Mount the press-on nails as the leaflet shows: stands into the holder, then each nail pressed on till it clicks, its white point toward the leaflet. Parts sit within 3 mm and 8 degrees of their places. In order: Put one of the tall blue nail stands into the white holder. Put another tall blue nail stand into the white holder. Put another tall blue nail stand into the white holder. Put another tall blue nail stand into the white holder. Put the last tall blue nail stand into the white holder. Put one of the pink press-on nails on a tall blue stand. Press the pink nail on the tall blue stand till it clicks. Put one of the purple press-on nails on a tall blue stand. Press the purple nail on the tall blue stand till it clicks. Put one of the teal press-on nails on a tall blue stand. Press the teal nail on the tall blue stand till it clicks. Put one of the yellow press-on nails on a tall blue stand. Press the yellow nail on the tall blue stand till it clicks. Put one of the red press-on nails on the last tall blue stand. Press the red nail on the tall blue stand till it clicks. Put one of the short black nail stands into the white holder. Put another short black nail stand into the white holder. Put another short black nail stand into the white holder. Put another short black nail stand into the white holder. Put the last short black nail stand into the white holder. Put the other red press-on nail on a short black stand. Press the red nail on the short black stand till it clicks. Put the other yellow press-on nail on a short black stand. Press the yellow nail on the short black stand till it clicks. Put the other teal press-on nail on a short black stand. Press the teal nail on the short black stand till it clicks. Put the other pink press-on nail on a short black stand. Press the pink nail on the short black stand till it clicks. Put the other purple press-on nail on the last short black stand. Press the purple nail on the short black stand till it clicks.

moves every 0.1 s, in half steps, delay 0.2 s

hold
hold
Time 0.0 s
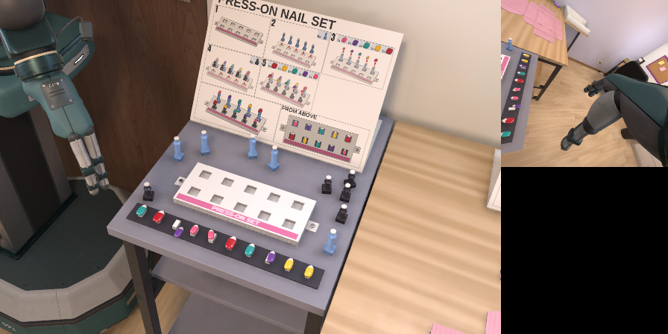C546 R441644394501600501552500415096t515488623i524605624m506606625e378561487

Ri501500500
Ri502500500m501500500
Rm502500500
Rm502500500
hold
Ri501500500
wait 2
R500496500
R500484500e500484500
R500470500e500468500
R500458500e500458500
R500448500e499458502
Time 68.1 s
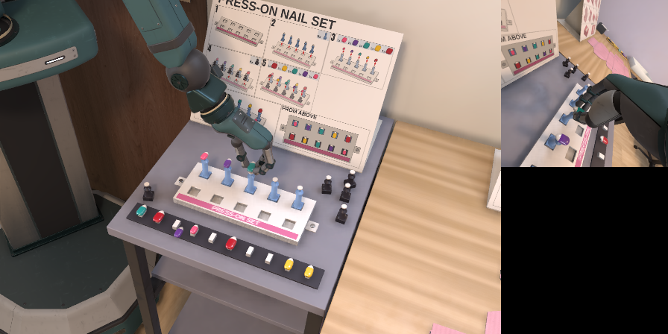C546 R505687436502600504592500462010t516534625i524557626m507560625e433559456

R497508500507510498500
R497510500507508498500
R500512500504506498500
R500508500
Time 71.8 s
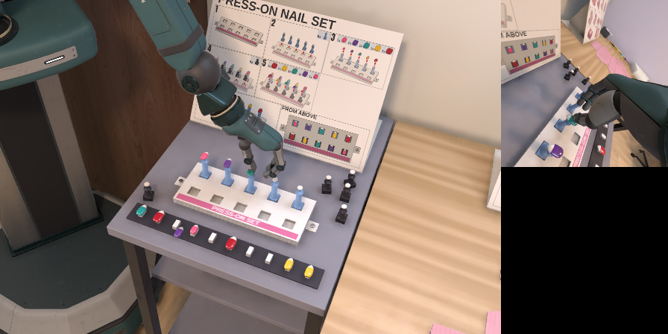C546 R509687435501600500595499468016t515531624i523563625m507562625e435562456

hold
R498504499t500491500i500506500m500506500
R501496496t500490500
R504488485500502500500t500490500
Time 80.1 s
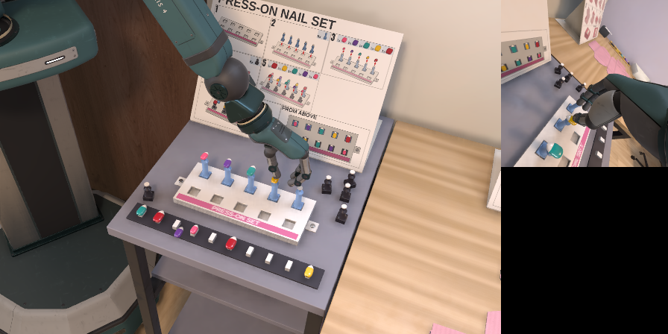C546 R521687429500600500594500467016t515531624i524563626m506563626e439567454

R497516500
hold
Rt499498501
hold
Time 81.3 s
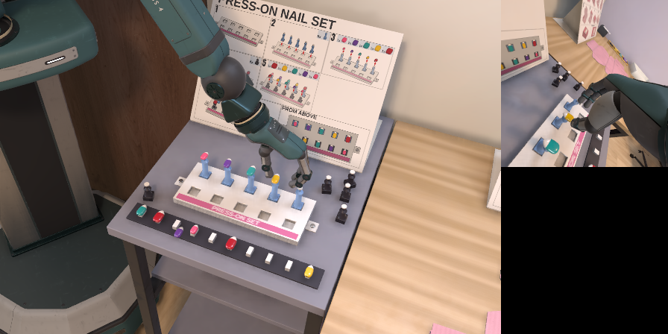C546 R519685427500600500594500465035t514520625i524570626m506570625e437566453

R434532429500518500500
R437538431500518500500
R442542435500516500500
R454538449500512500500
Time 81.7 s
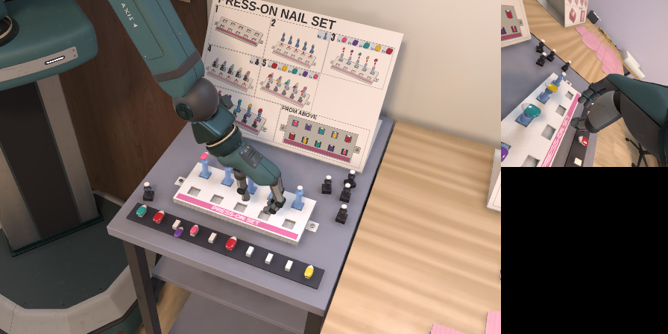C546 R507690414500600500589500454032t515523624i524570626m506570625e434566446

R470528468500508500500
R484518482
R493510492
hold
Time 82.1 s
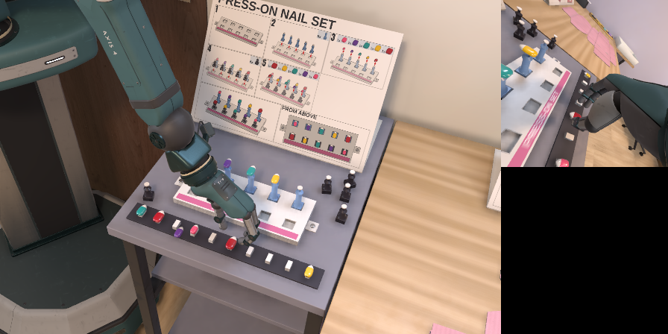C546 R498698404500600500584500446032t515523624i524570626m506570625e433569439

hold
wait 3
R500500497500500500500
hold
hold
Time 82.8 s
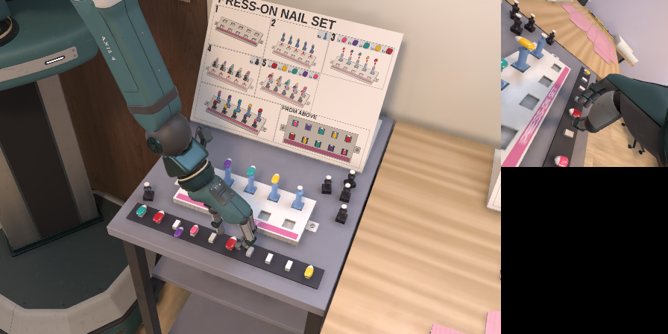C546 R496699402500600500584500446032t515523624i524570626m506570625e433570438

hold
R500512500t500505500i500494500m500495500
R501522498
R501522498t500505500i500494500m500495500
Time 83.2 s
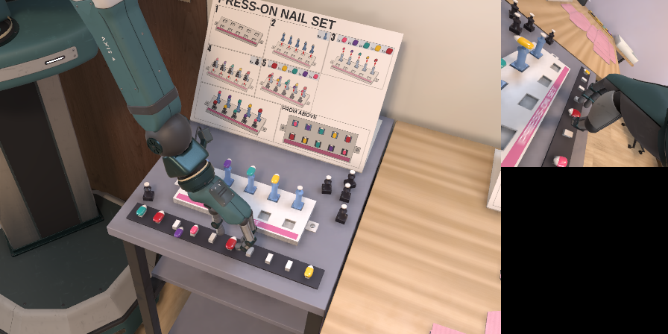C546 R496700402500600500584500446032t515523624i524570626m506570625e433570438

R500514500t500505500i500494500m500495500
Rt500505500i500494500m500495500
Rt500504500i500494500m500495500
Rt500505500i500494500m500495500
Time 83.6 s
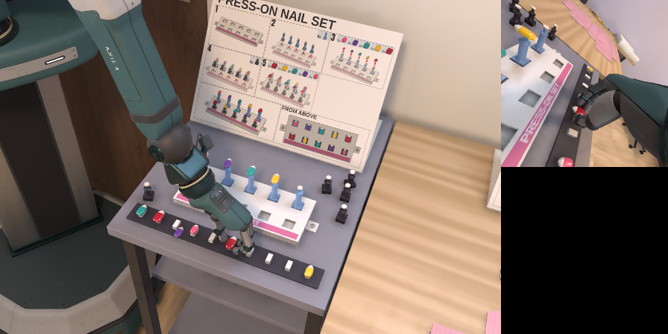C546 R496704402500600500584500446018t515530625i524562626m506563626e435574437

Rt500500499i500498500m500497500
Rt500504499i499498499m500499499
hold
Rt500506499i499497499m500498499
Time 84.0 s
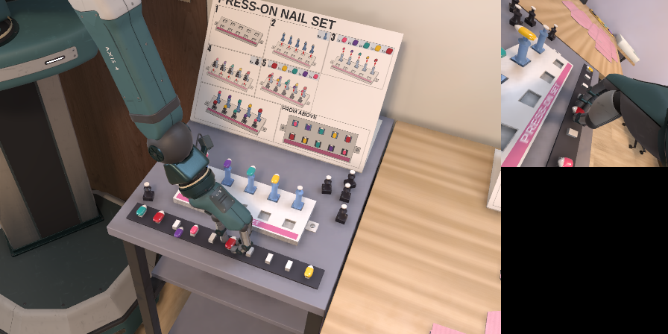C546 R496704402500600500584500446013t515531625i524558626m506560626e435574437

R500496500
R506482505500498500500
R518464512500496500500
R542454531501492498500
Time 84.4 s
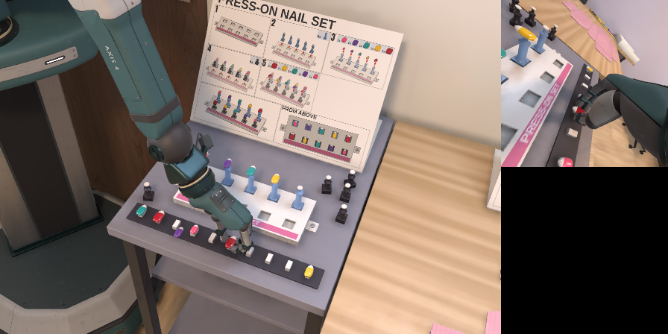C546 R497703402500600500584500446012t515532625i524558626m506560626e435573437

R566450549503490500500
R580454557503488500500
R585458561504488498500
R583464562503488497500
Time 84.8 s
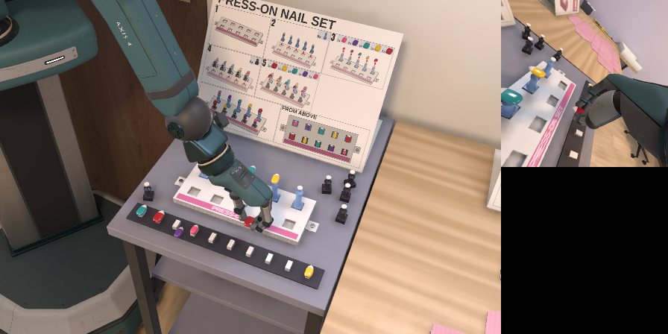C546 R507693410500600501587500451012t515532625i524558626m506560626e435569443

R579472561503488497500
R565484550503492500500
R545494537503494500500
R525502520
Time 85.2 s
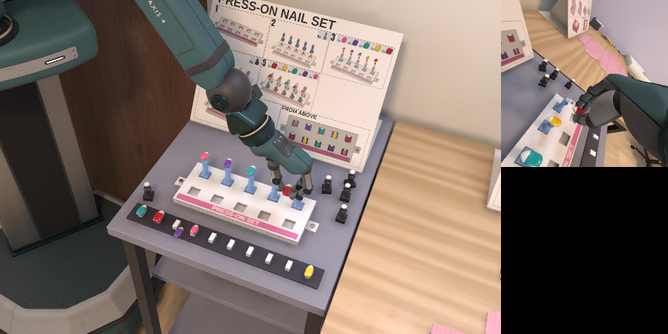C546 R524686422501600503591500459012t515532625i524558626m506560626e439569450

R509504508
hold
hold
R499502502503504497500
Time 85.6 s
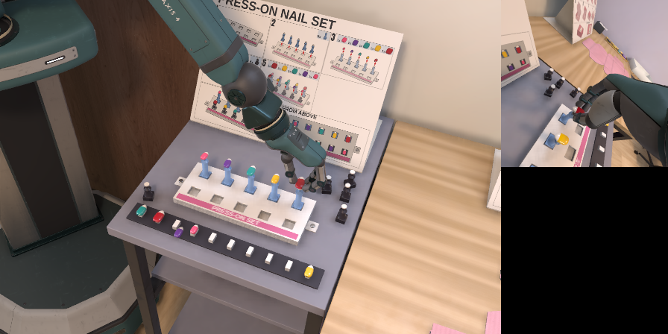C546 R529687426501600504592501461012t515532625i524558626m506560626e441572453

R500504500505508497500
R500506500505508497500
R500506500505508497500
R500506500505510497500
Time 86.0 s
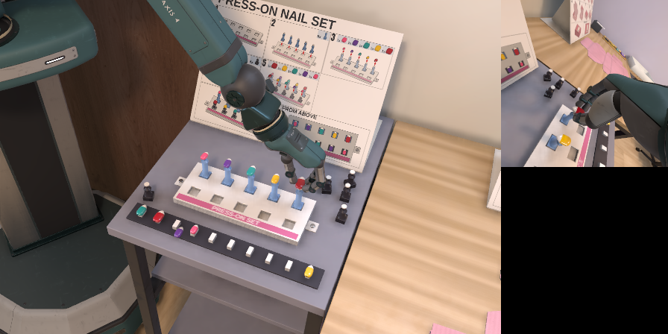C546 R529687426503600506590500457012t515532625i524558626m506560626e441572453

R500506500507510498500
R500508500504508498500
R500508500503504497500
R498506499501502498500
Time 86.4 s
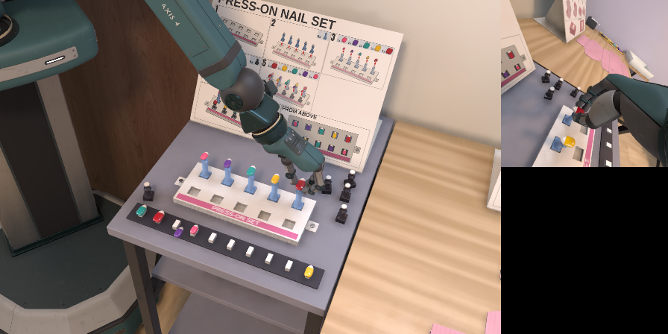C546 R529689426506599511587500451012t515532625i524558626m506560626e442573452

hold
hold
hold
Rt501503500i500499500m500499500
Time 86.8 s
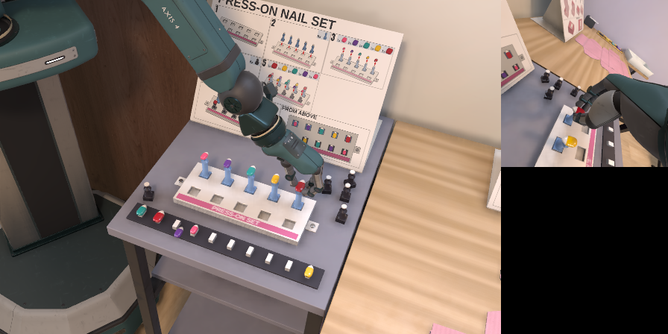C546 R529690426507599511587500450012t515532625i524558626m506560626e442574452

Rt500501500i500499500m500499500
Rt500498500i500502500m500502500
Rt500496500i500504500m500504500
hold
Rt500499500i500504500
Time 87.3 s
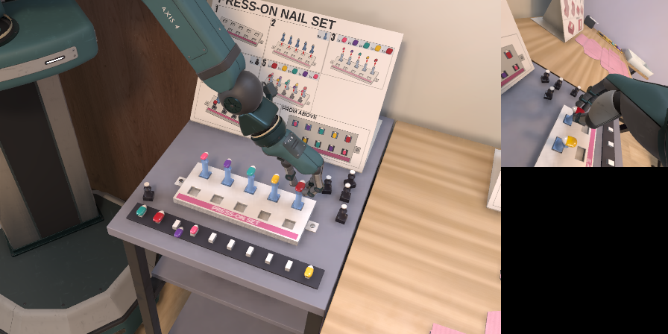C546 R529689426507599511587500450014t515531625i524558626m506560626e442574452

Rt500501499
Rt500502499m500500499
Ri500500499
R500498500t500501500
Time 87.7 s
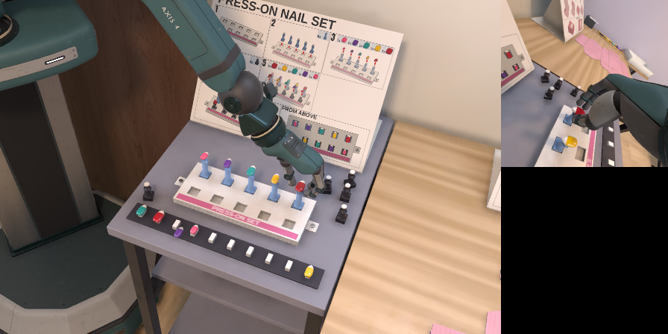C546 R529690426507599511587500450020t515529625i524563626m506564626e442574452

R500494500
R500490500
R502486501497494503500
R503486503491484505500
R506490502489484504500
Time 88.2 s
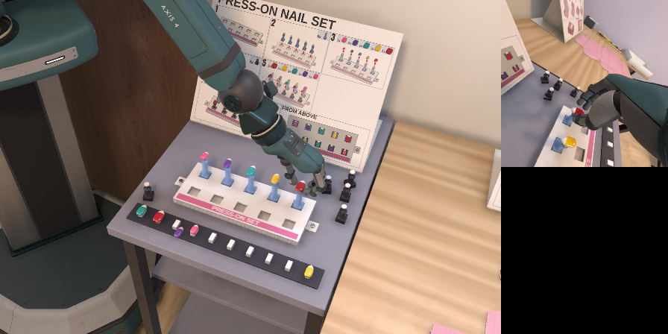C546 R529688426507599511587500450018t515530624i524563625m506564625e442573452

hold
R500500500499498502500
R499500502
hold
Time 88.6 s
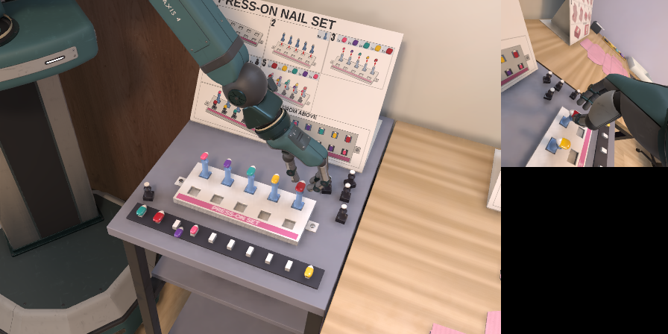C546 R530686426504600506591499458018t515530624i524563625m506564625e442572453

hold
R508500496496494502500
R518500491492488504500
R518500491492488504500
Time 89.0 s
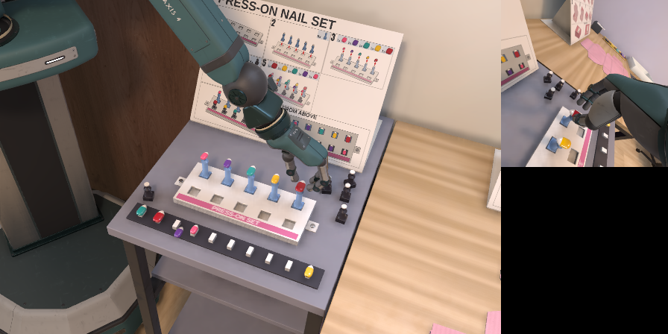C546 R530686426503600506591500459018t515530624i524563625m506564625e442572453

R512502494493490502500
R507504498
R503506500
R497508500
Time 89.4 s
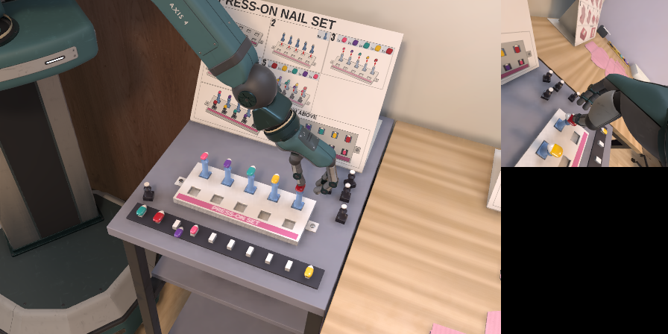C546 R533687424500600500594500466018t515530624i524563625m506564625e443575452

R497510500
R497514500
R497516500
hold
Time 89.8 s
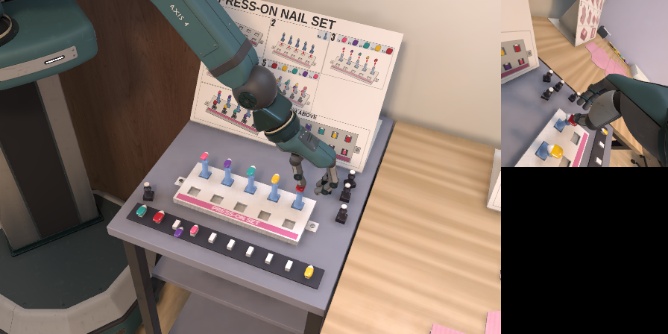C546 R534687424501600500594499466017t515531624i524563625m506564625e443575452

hold
R500504500t500490501i500507500m500507500
R498494499t500488501
R487486500499498502500t500488501
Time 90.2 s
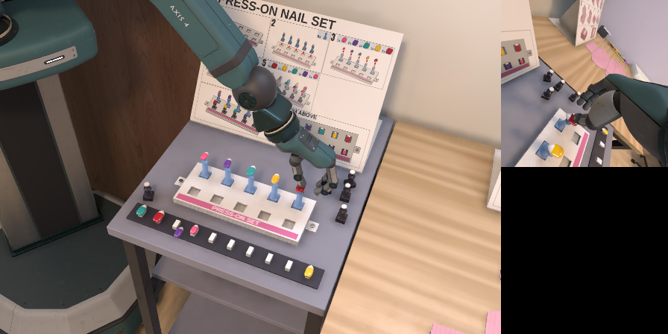C546 R533687425500600500594500466017t515531624i524563625m506564625e444576452

R468480502499496504500t500494500
R442484505498496509500t500501500
R420494507497494513500
R410500509496492515500t500503500
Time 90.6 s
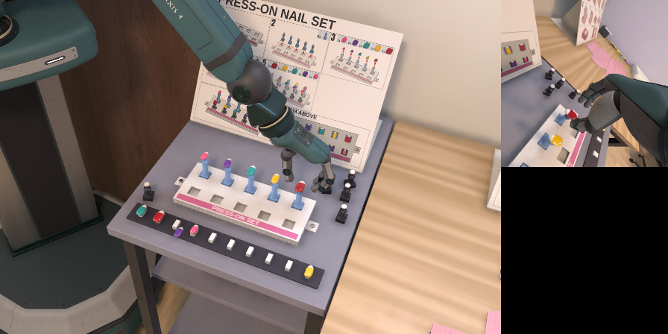C546 R529685425498600499595502468036t515520625i524570625m506571625e441572453

R404502510497492516500
R404506510497492516500
R406506508499492514500
R406508508499492514500
